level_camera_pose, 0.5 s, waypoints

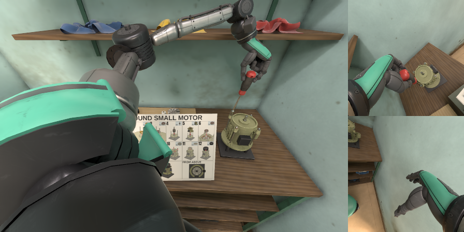R 419 100 -261, 0 100 0, 76 -1 66, 96, tips 15 -12 123, 21 106 124, 4 106 125, -13 107 122, -28 104 102. L 288 193 461, -3 100 2, -98 -4 20, 14, tips 14 -26 124, 15 -66 125, 7 -45 63, -10 -43 56, -22 -42 51. Base. Head 57 39. Camera 581, 0 63 77, 100 1 0
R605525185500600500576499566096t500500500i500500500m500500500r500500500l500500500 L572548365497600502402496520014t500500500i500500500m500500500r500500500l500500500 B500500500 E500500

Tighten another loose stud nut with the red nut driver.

R605525185500600500576500566096 L572547365501600500400501495000t506462483i507536482
